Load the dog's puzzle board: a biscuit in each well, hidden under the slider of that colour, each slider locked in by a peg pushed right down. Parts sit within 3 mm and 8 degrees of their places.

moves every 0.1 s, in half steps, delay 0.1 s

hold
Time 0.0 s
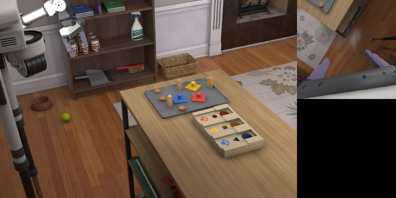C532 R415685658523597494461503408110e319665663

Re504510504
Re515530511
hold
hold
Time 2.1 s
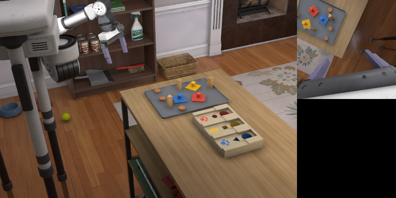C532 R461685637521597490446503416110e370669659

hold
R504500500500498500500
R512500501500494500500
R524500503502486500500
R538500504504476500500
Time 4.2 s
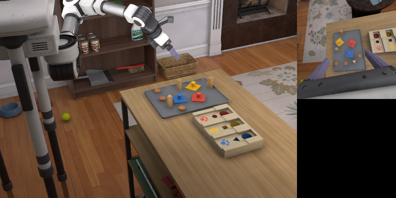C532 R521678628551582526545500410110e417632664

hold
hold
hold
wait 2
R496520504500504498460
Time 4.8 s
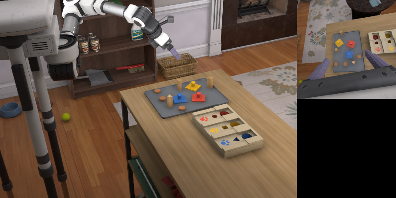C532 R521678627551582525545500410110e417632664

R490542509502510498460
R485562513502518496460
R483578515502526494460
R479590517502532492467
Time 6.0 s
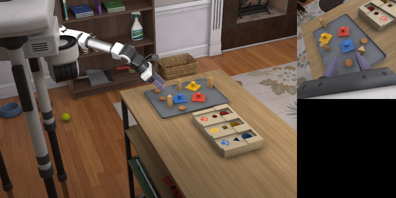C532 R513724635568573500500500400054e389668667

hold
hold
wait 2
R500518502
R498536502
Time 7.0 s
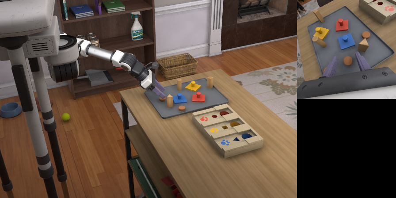C532 R512735636568574500500500400054e388677667

R498516502
R500508502
hold
hold
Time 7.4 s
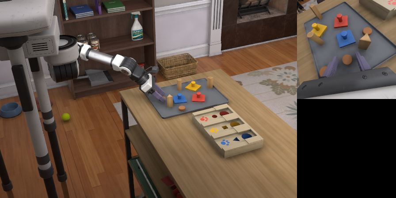C532 R512739636568574500500500400048e388680666

hold
hold
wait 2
R500480500
R500458498500502500500
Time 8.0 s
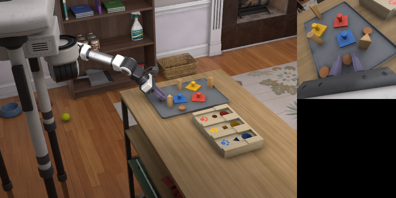C532 R512739636568574500500500400030e388680666

R502444496500504500500e504448506
R509440489500508500500e514442507
R519446479500512500500e527448509
R530456468498514500500
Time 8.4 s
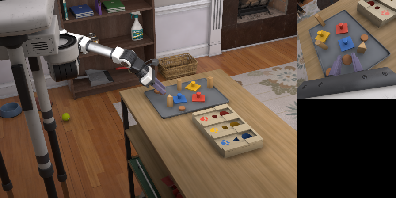C532 R513728635568574498496500400030e389670667

R544466455500518500500
R553478443500522500500
R564488430500526500500
R570494424500528500500
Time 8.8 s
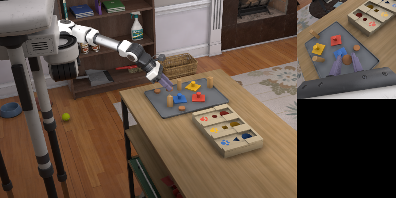C532 R523720623566574487481500402030e407663670

R572498420500530500500
R574500420500532500500e604494494
R574500420500534498500e605492486
R574500420500536498500
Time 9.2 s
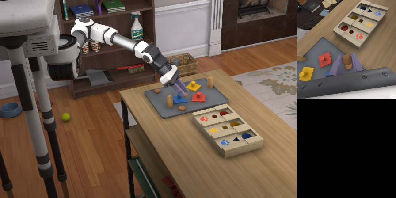C532 R537720608562574474461500408030e425663670

R572500420500536500500
R572502420500536500500
R572498420500534500500
R572500420500534500500
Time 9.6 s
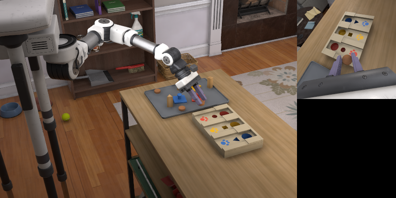C532 R553720590553574458437500422030e447664664

R572500422500534500500
R572500422500534500500
R572500420500532498500
R572500420500530498500
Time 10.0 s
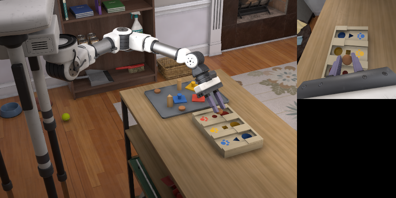C532 R569720572539574446419500441030e469671651

R572504424500526500500
R568508428500524500500
R555516441500520498500
R542524456500514498500
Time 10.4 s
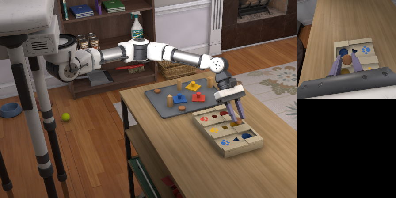C532 R584721555527574438409499460030e487676631

R527528474500508498500
R511526489
R504516498
R500506500502500500500
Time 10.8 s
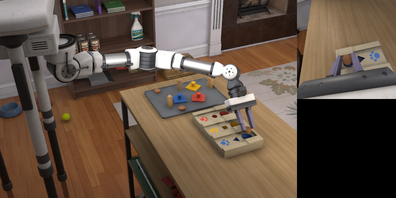C532 R591727548523573436406500467030e493679619

hold
hold
hold
hold
R502512502
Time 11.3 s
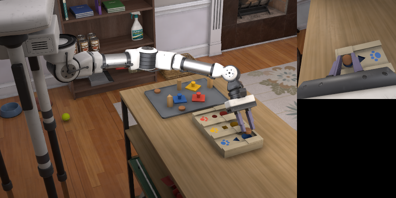C532 R591727548522574436406500467030e493679619

R504524502500498500500
R502526500
R500522500
R500518500
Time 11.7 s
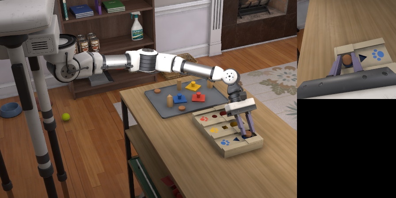C532 R591731548523574437406500466030e493681619

R500512500500500500504
R500508500
hold
hold
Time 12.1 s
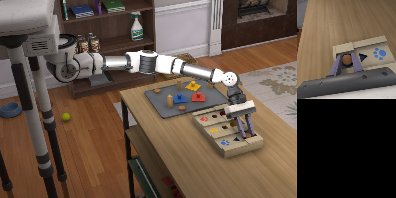C532 R591734548523574437406500466030e493683618

hold
hold
hold
R500482500
R498464502500500500513
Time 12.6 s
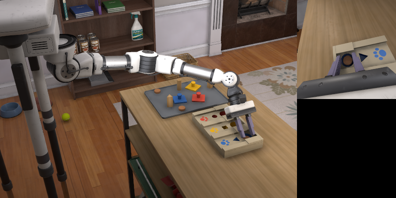C532 R591734548523574437406500466034e493683618

R489458513500498500500
R478462527500496500500
R465468546500494500500
R451476561498492500500
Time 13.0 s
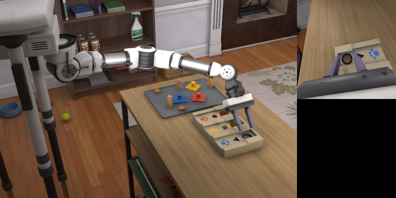C532 R589726551524574437407500464047e491679624

R440484571498492500500
R434488580500490500500
R433494582500490502500
R431498582500490502500
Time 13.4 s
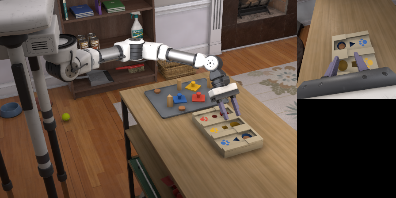C532 R576722566529574439409501458047e478677642

R431500582500488500500
R431500584500488500500
R433500584498488502500
R433502582500488502500
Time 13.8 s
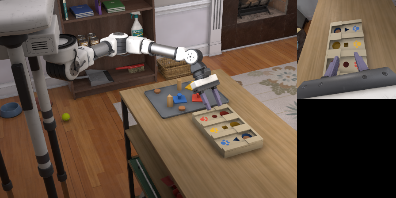C532 R561721585535574442414501450047e459676657

R433502582500486502500
R433500584500486500500
R433500584500488500500
R433500582500488502500
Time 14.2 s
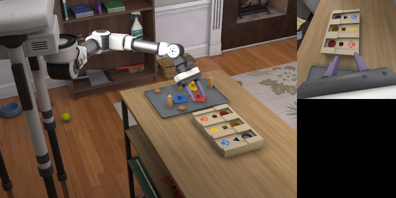C532 R547721603541574446420501441047e438676666

R433500582500486502500
R431500582500486500500
R431502582500488500500
R433504582500490502500
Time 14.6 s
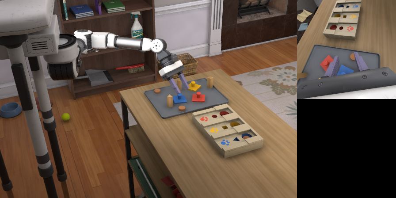C532 R532721622546574450426501433047e416676670

R435506582498490502500
R435510582500488500500
R438518576500490500500
R444526567500492502500
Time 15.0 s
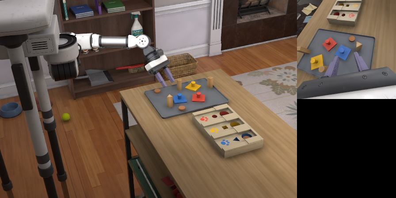C532 R517723640550574454432500426047e397678668

R457534555500494502500
R470540538500494500500
R483538521
R492532508
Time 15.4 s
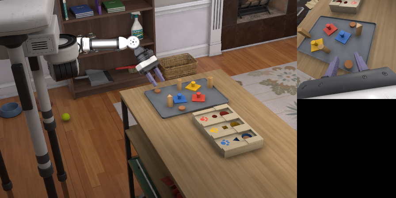C532 R507730652552574457436500423047e387682665

R498520502
hold
R500500500
R500500500
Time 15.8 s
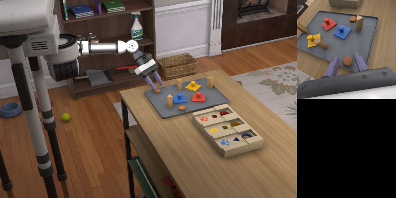C532 R506734653552574457437500423047e386685664

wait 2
R500510500
R498518502
R498520502
R500518500500500500481
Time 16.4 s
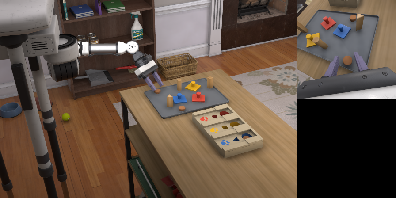C532 R506736653552574457437500422047e386686664

R500512500
R500506500
hold
hold
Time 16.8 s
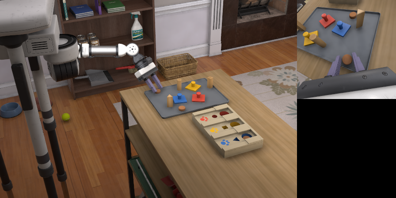C532 R506739653552574457437500422030e386687664

hold
hold
R500482498
R502464496
R510456491500502500500
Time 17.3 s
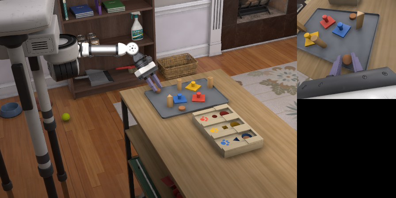C532 R506736653552574457437500422029e386686664

R519460483500506500500
R528464470500506500500
R536468460500506500500
R547474449500508500500
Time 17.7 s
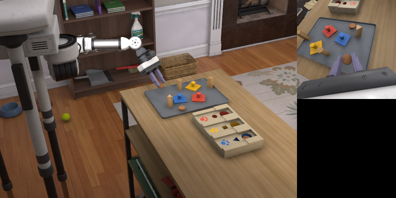C532 R511728648551574456434500425029e389682666

R557480441500512500500
R564486434500512500500
R568490428500512500500
R568496426500514498500
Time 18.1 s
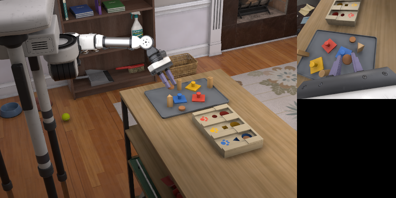C532 R523724635546574452428500431029e403679669

R568498426500516498500
R570500426500516500500
R570500426500514500500
R570500426500514500500
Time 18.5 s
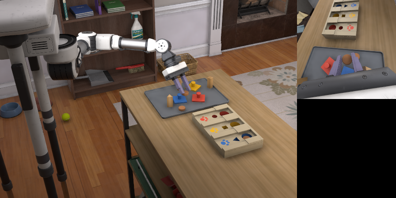C532 R539723618540574446420500440029e424678669

R568500426500514498500
R568500426500516498500
R570500428500516500500
R570500426500514500500
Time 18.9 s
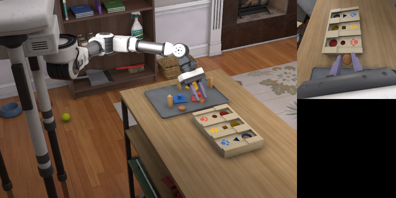C532 R554723601534574442414500450029e444679664

R570500426500512498500
R568500426500512498500
R568502428500512500500
R566504430500512500500
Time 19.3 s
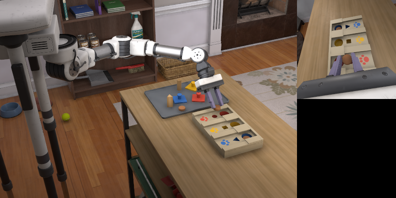C532 R569723585528574438409500459029e465679653

R562506434500510498500
R551508447502506498500
R538510460502504500500
R525514477
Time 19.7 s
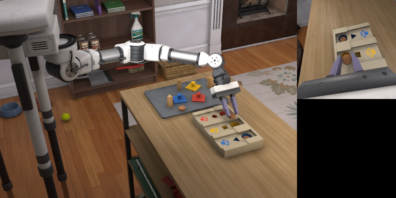C532 R581725572523574437406500465029e480679639

R511516489500502498500
R504512498
hold
hold
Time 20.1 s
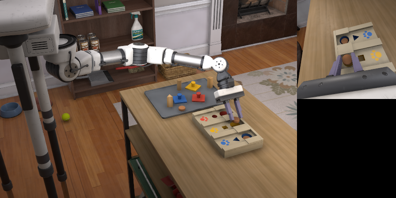C532 R583728569523574436406500467029e484680634

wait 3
R500508500500498500500
R500516500
R500522500
R500522500
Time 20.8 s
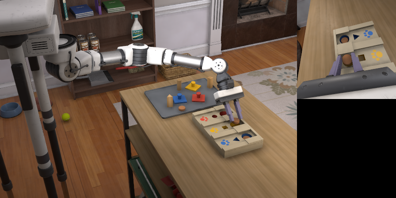C532 R583730569523574437406500466029e484681634

R500518500
R500512500500500500504
R500506500
R500504500
